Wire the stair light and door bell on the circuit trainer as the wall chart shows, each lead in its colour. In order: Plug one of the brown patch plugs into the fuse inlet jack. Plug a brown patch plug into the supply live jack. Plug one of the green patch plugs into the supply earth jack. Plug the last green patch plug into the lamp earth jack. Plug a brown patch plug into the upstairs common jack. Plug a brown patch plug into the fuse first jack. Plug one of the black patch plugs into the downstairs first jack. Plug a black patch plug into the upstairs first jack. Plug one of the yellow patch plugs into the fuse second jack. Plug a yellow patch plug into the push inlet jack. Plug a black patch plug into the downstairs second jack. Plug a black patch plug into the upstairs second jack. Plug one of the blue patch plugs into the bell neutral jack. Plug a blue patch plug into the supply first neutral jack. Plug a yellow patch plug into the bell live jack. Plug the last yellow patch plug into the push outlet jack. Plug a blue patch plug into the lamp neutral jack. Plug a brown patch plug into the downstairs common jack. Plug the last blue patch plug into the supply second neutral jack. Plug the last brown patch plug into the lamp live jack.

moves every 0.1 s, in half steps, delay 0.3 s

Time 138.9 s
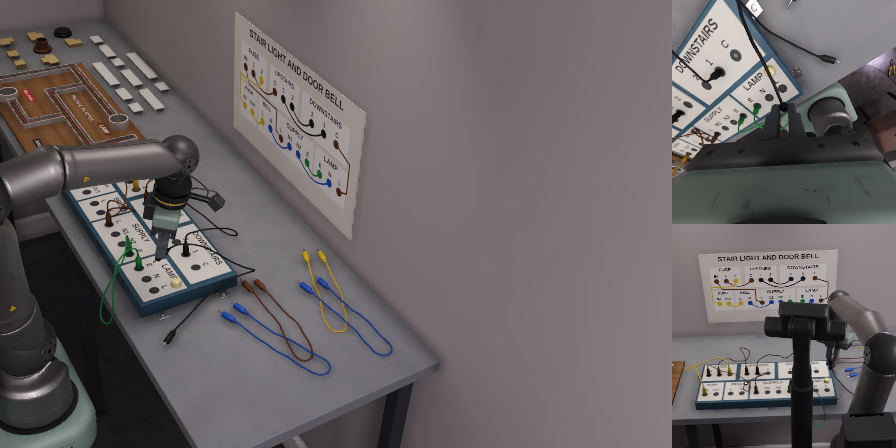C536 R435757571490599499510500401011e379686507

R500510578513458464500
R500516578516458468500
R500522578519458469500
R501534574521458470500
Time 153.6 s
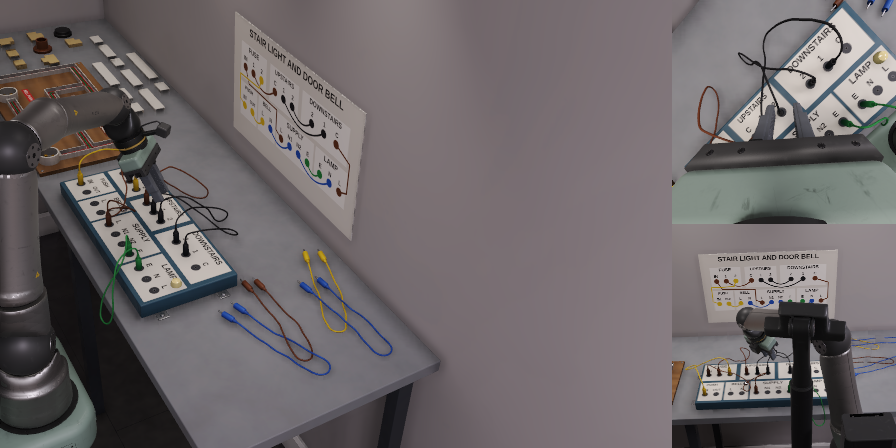C536 R429759623536593495485500401026e380687542

R586480465507518529500
R588486465509518530500
R589488464510518528500
R589494464510516528500
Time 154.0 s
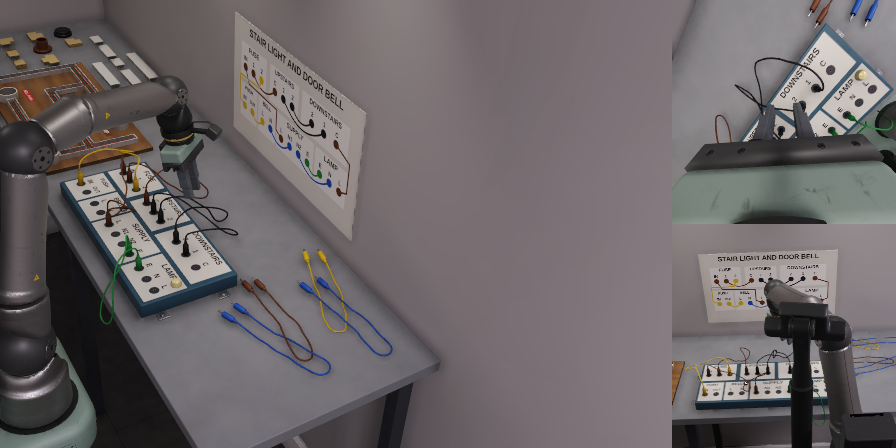C536 R448753616513599496471500404026e386688546

R587496463513516527500
R589498464513518527500
R590500462513518527500
R590502462513518525500
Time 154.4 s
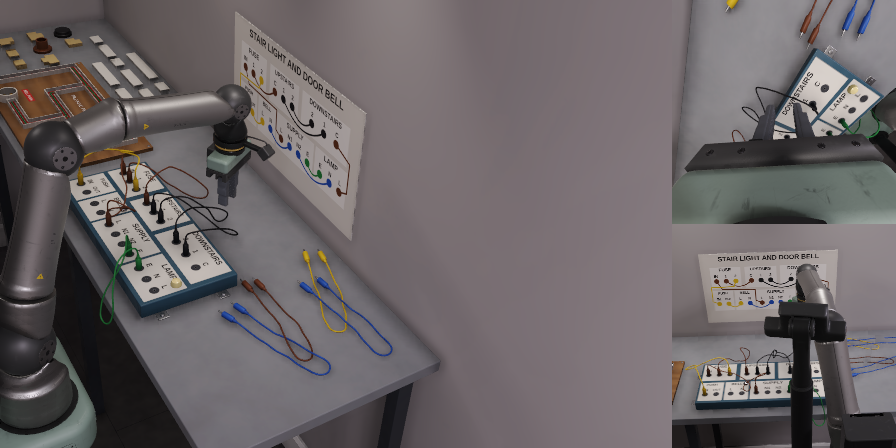C536 R468751607491600504459500409026e398693554

R588504461515518526500
R587508463517518527500
R589516464518518525500
R586520465519518523500
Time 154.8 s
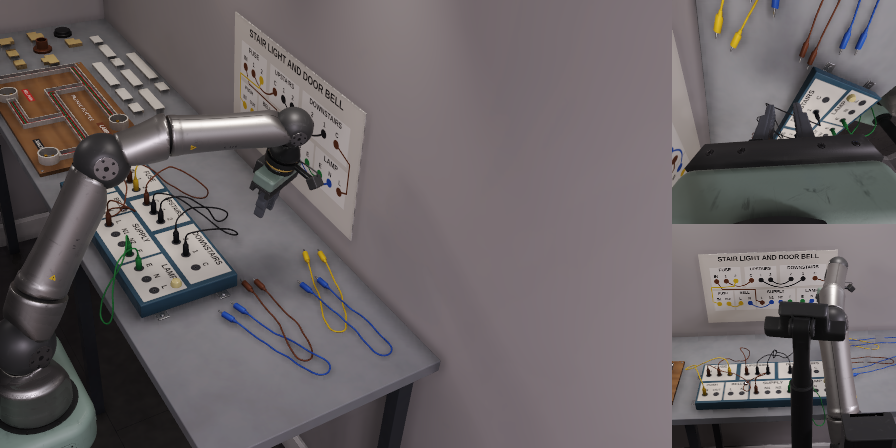C536 R488751599473595517447500415026e419702559

R584528466519518523500
R576536469517516522500
R568544472518516520500e592582445
R560558475520518519500e576578443
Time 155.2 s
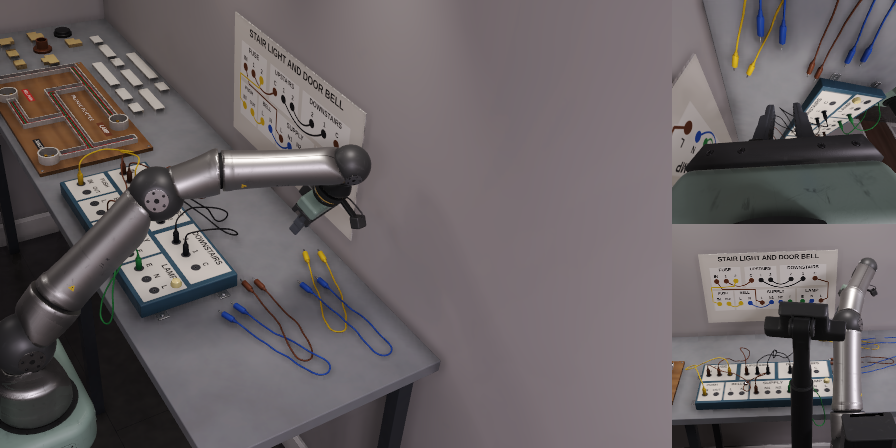C536 R507755591460585534436500423026e443718554

R556568476522518520500e561576452
R538572488520516519500
R521566491517514516500
R508546497511510509500
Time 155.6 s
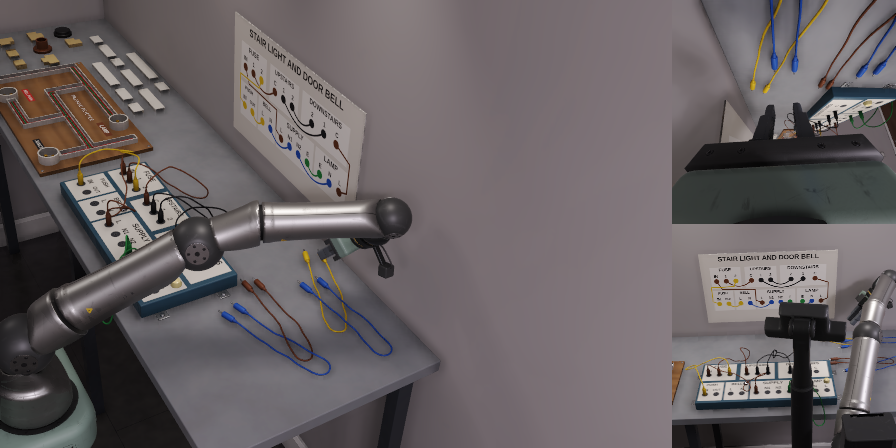C536 R521768585452572551427500432026e460736543

R504526500505504504500
R499508502
R500504500
hold
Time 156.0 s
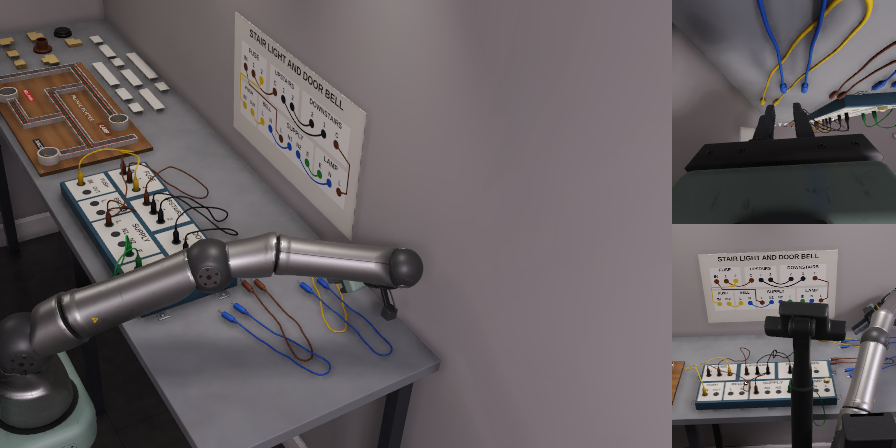C536 R524778584451562561422500437026e463740540

hold
R495506507502502501500
R489512515505502504500
R482522527510502506500
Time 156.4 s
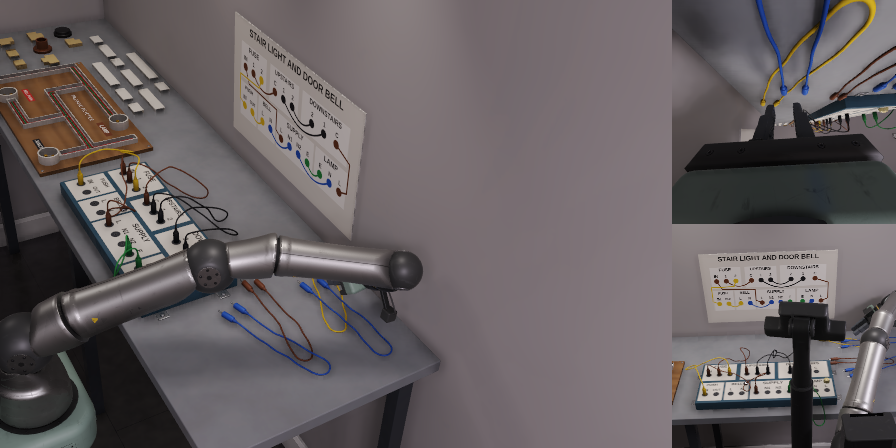C536 R524778584451562561422500437026e463740540

R476532536511502509500
R479534528508502508500
R489532515
R496522505502500501500
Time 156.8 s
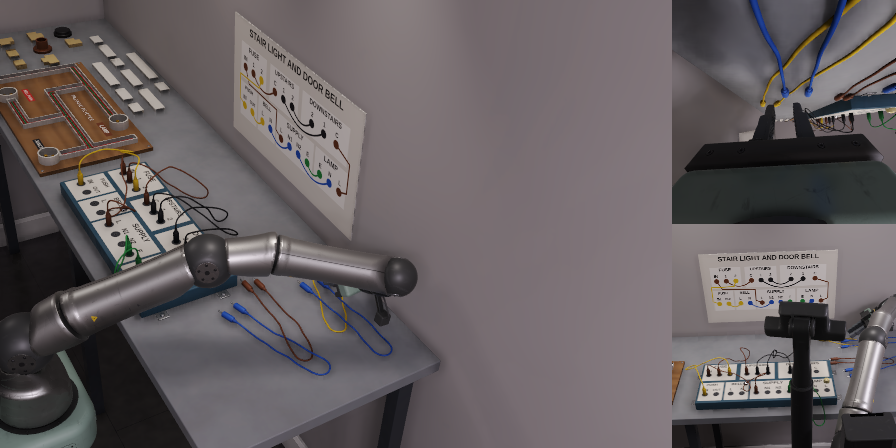C536 R520783589449556565421500438026e461737542

R499512502
hold
hold
R500502500500500500474
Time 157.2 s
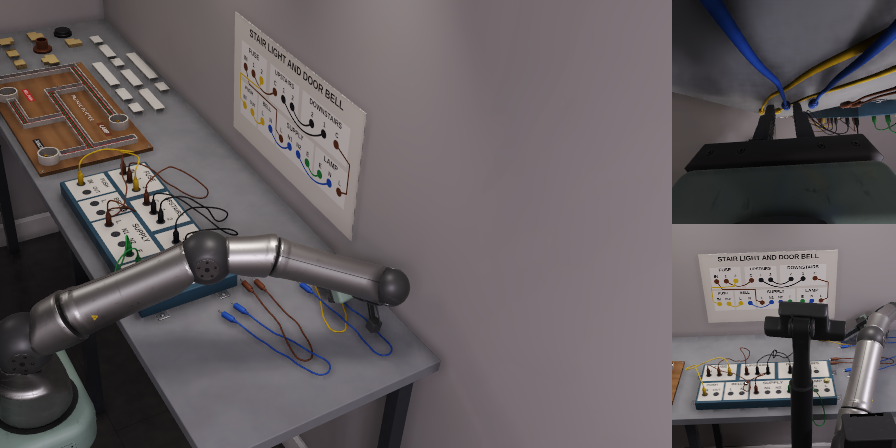C536 R519788591448554567421500439026e461738543

hold
hold
hold
hold
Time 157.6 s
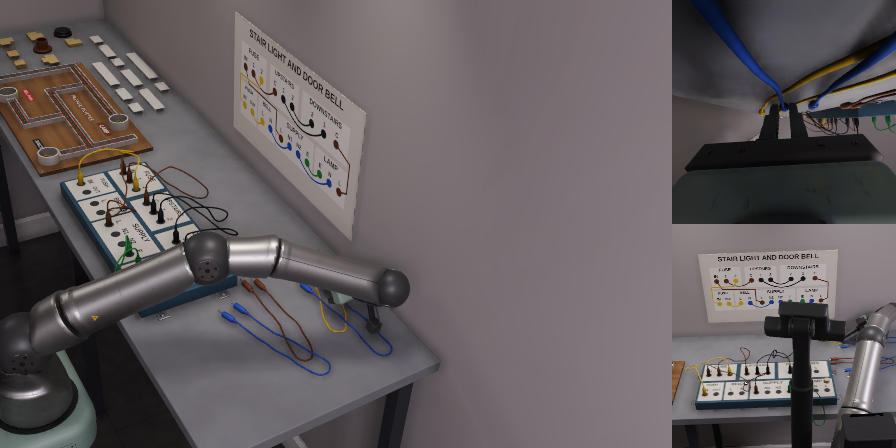C536 R519788591448554567421500439012e461738543

hold
R500486500498500499500
R497468501495500496500
R490442502489500491500
R482424506484500487500
R468416510481500483500
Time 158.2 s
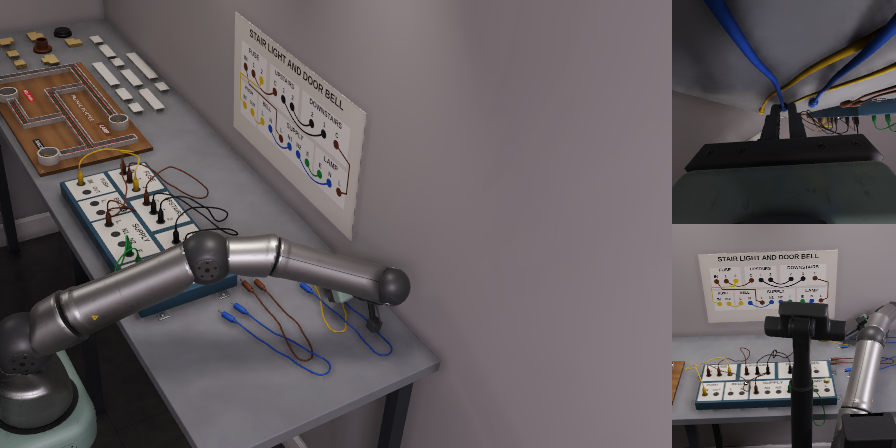C536 R518784591450557565421500439012e460736543

R454418516476500484500
R440424520476500484500
R430436523478500484500
R421448523479500483500
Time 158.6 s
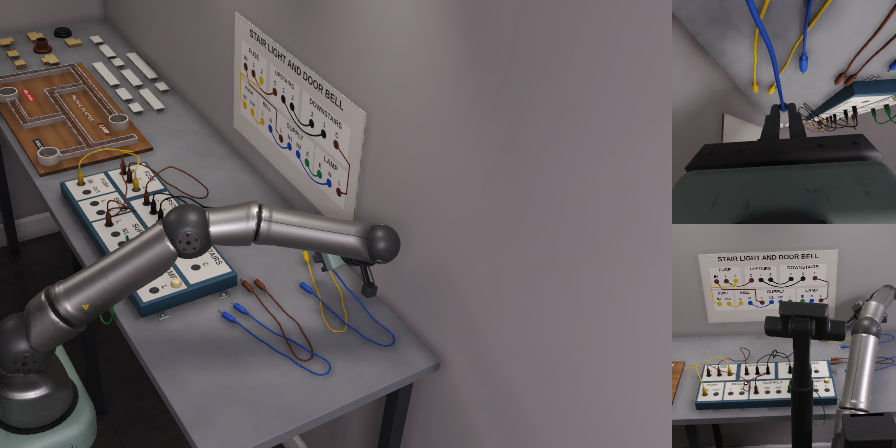C536 R512768594456570557421500439012e448720547

R415458527477498482500
R410466528476498484500
R408476529478500484500
R408482529478500484500
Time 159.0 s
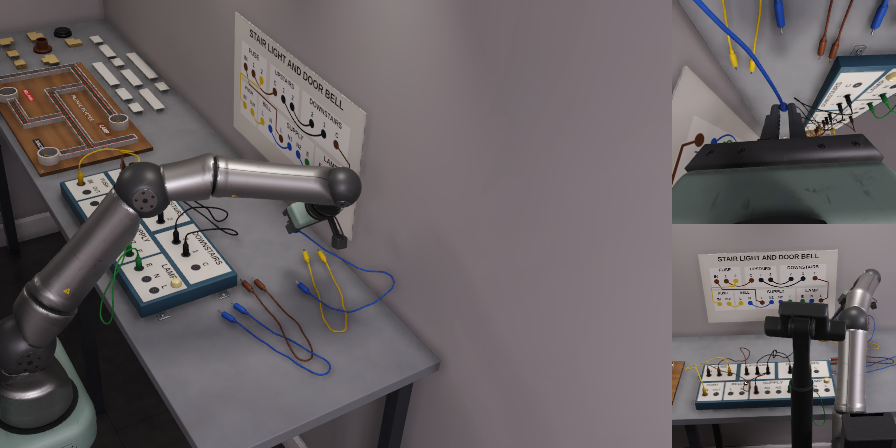C536 R494756599466583544421501439012e427703550

R407486530478500484500
R407492530479500483500
R405494530477500482500
R405496530476500484500
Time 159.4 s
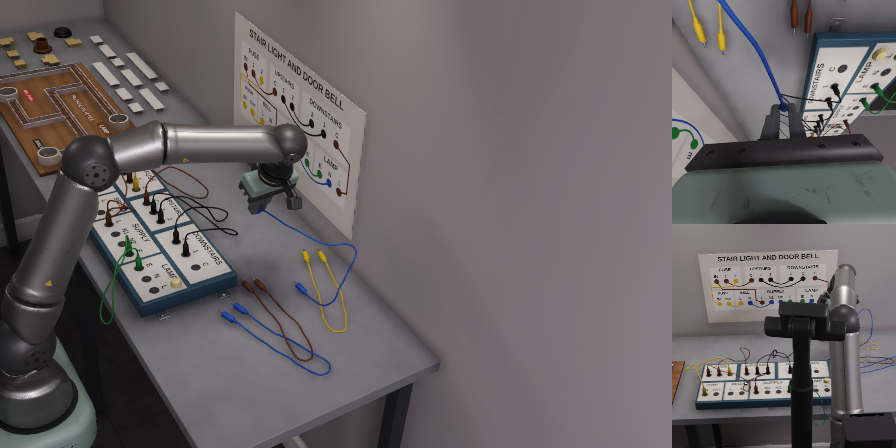C536 R471751606479594527421500439012e406693548

R405500530478500484500
R405502530478500484500
R404502532478500484500
R404504532478500484500
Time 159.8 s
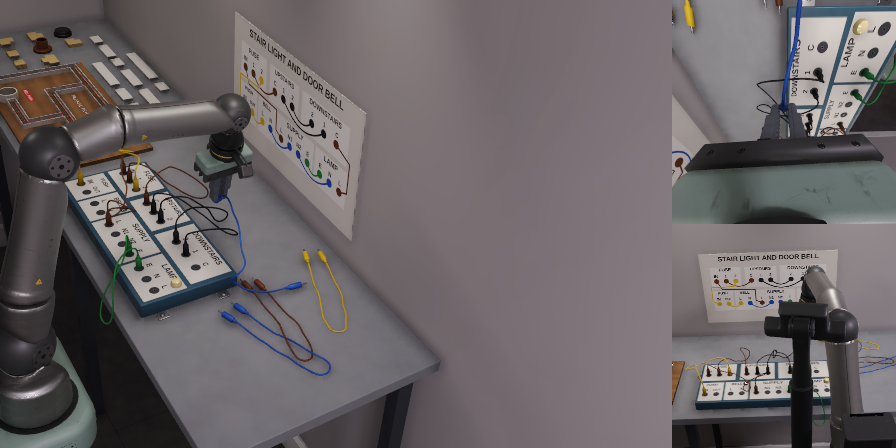C536 R453751612490599513421500439012e392688543

R406504528478500484500
R406506528478500484500
R407510530479500483500
R407514530479500483500
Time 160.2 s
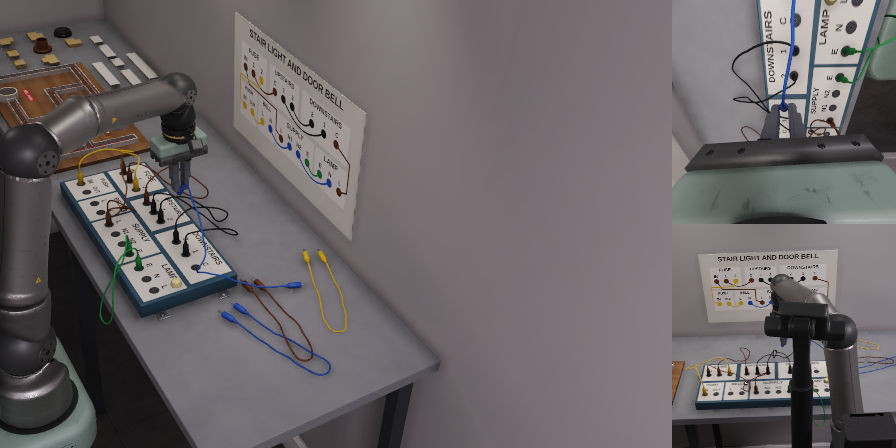C536 R431752619503600496421500439012e386687542

R407518530478500484500
R408524529476500484500
R410532528476500484500
R416542525478500484500e467526564
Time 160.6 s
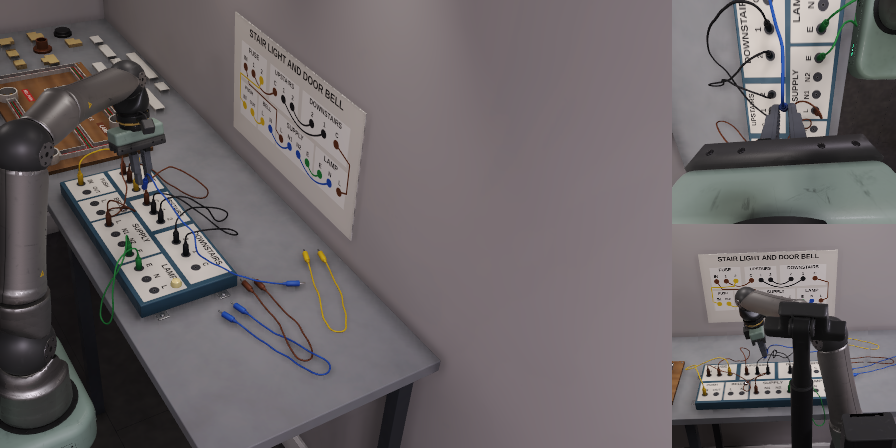C536 R408755626517596478421500439012e382689549

R425552525480500485500e464530565
R446558516482500486500
R470556509487500490500
R488538504492500494500
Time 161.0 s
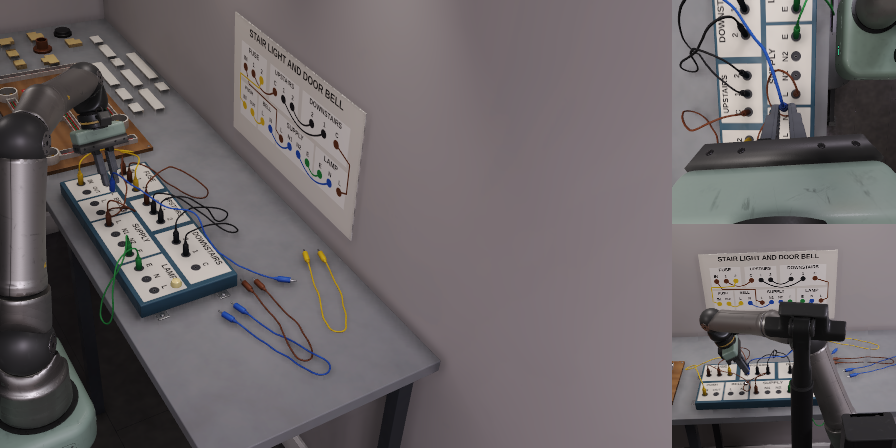C536 R392764631527589464421500439012e376694563

R496520500
hold
R500502500
hold
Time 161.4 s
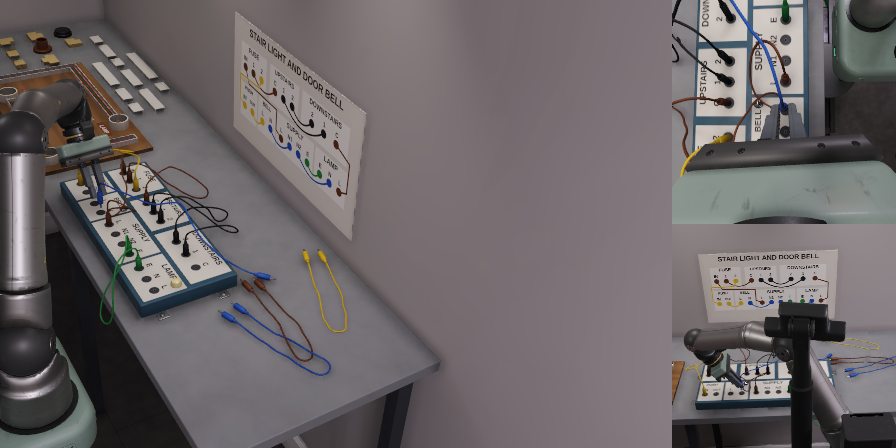C536 R388773632532585458421500439012e373698570

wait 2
R500506500
R497512501
R497516501
R500516500
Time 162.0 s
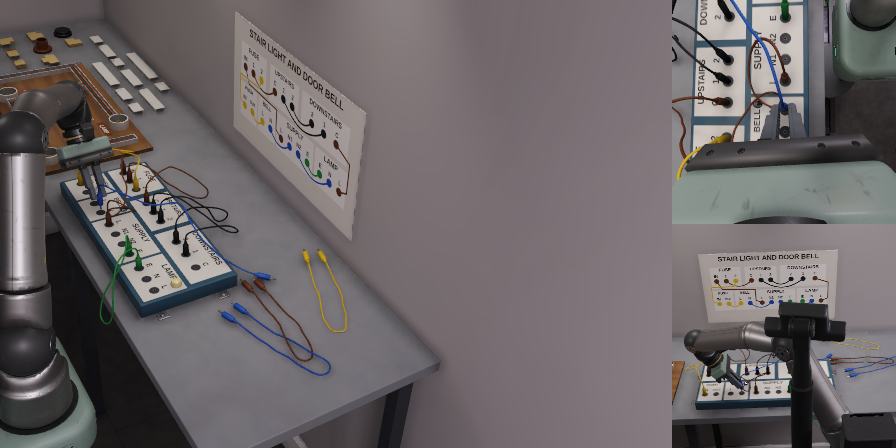C536 R388773632532585458421500439012e373698570

R500516500
R500518500
R500526500
R500528500
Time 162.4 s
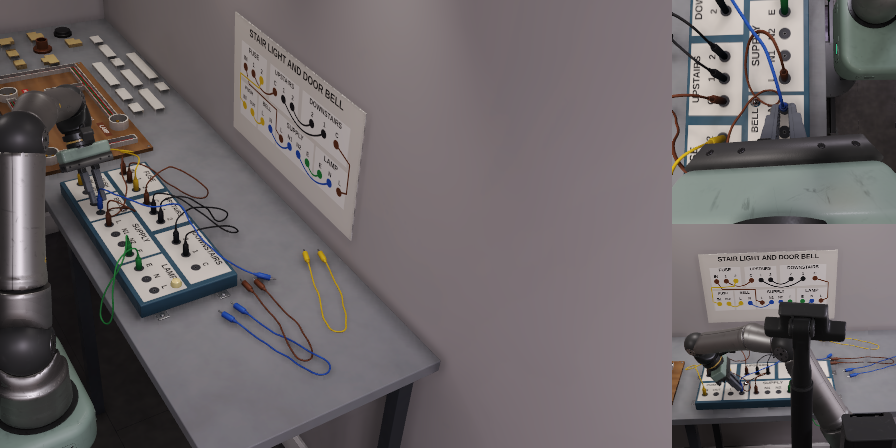C536 R387776632532585458421500439012e373698571

R500526500500500500500
hold
R500512500
R500504500
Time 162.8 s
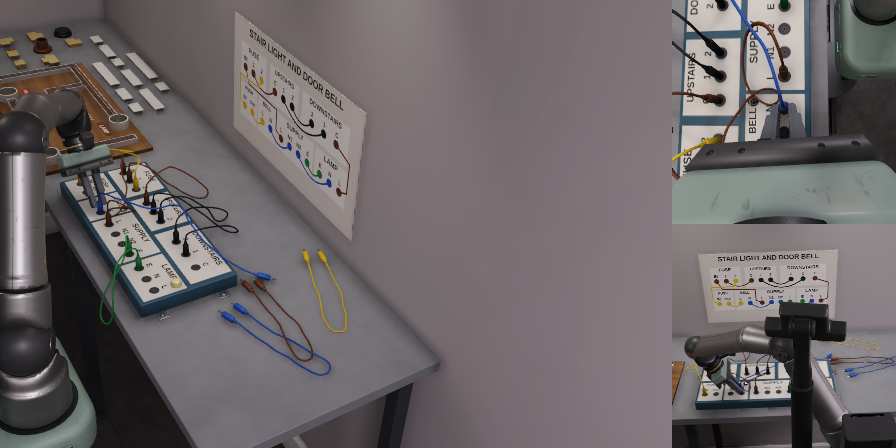C536 R387779632533584458421500439012e372699572

hold
R500502500
hold
hold
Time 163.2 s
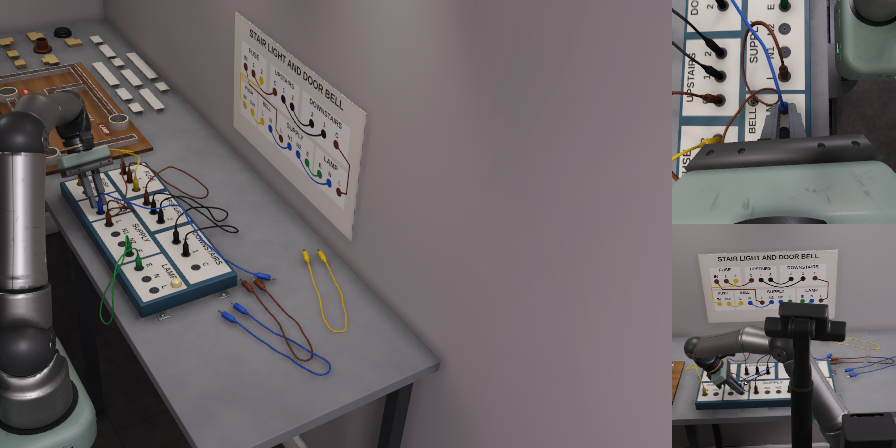C536 R388779632533584458421500439012e372699572

R500502500502500501514
hold
hold
hold
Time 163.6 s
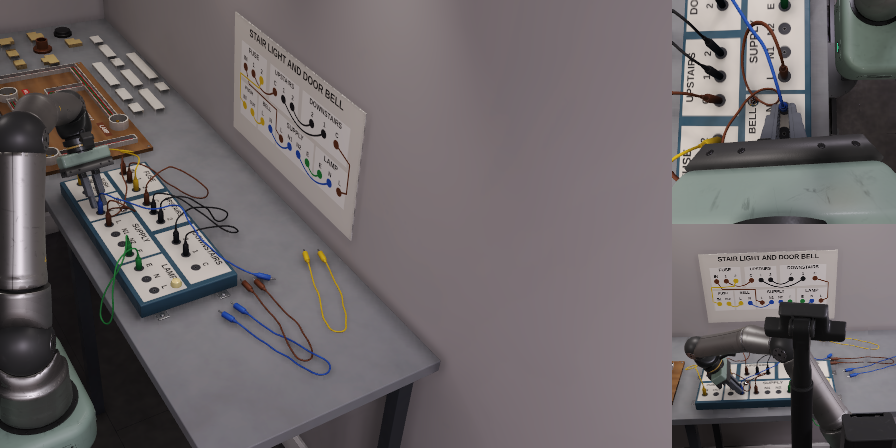C536 R388779632533585458421500439012e373699572

R498494504
R494482510
R495466513501492503500
R501450509505478504500
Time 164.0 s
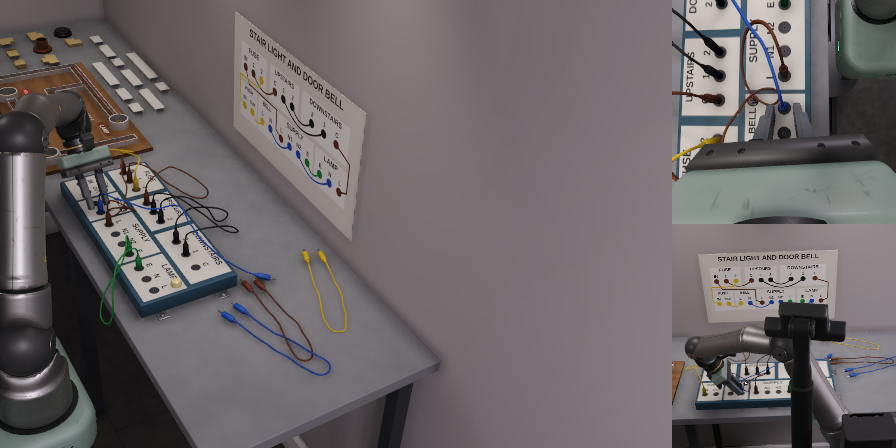C536 R387778633533585458421500439026e373699572

R513446499510462508500
R526452489510450513500
R536462481509444515500
R538468477509444515500
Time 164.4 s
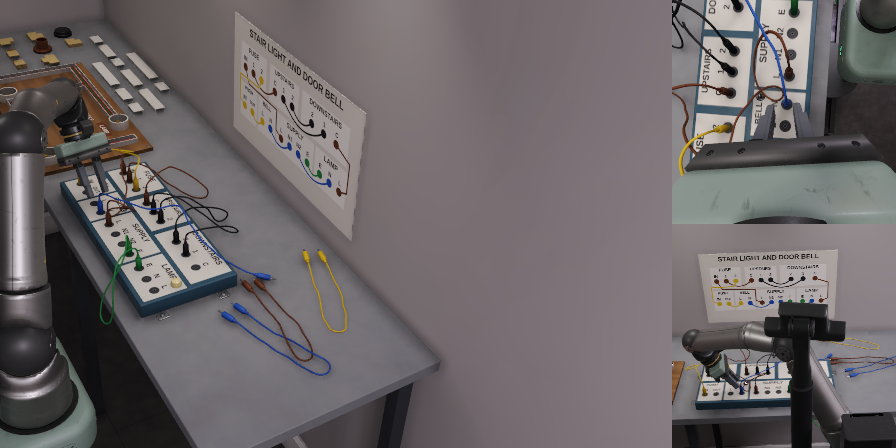C536 R389767634536588470436500423026e373696566

R541474476508444516500
R543478475506446518500
R543482475504446517500
R543484475501446518500
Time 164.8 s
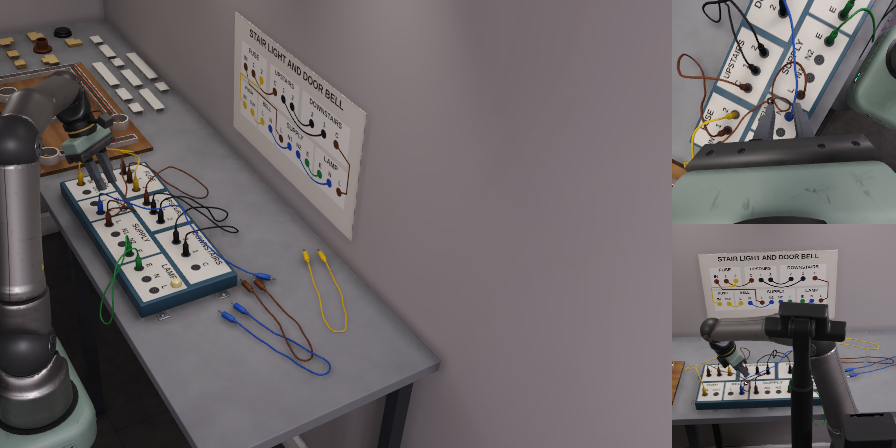C536 R396761629534593489469500405026e377688547

R546488474499448517500
R545490475498448516500
R545490475496446516500
R548492474493446517500
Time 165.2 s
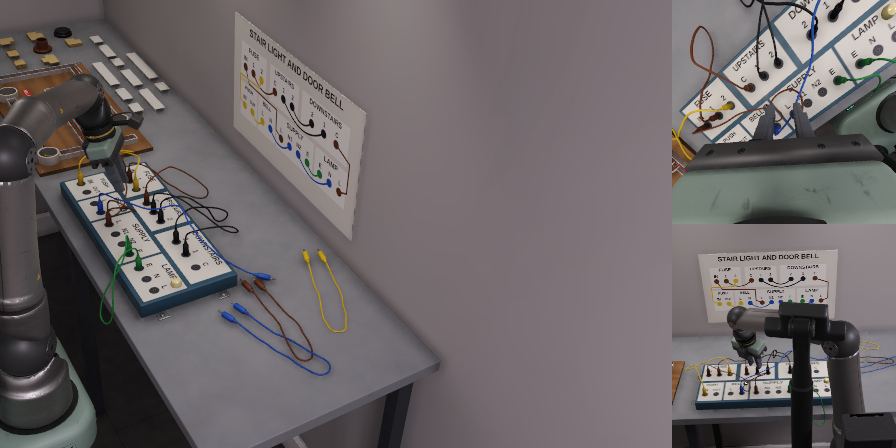C536 R406758624523597503509500400026e379686534

R548494474491448516500
R549496475491446516500
R549498475490444513500
R552498474488444512500
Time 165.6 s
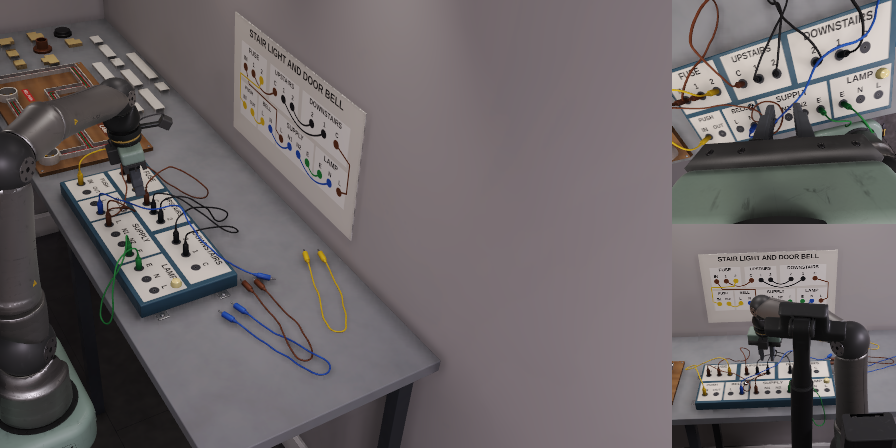C536 R418756617508600504552500415026e381686531

R552498474486444512500
R555498473485442511500
R557500472481438509500
R559500473480436507500
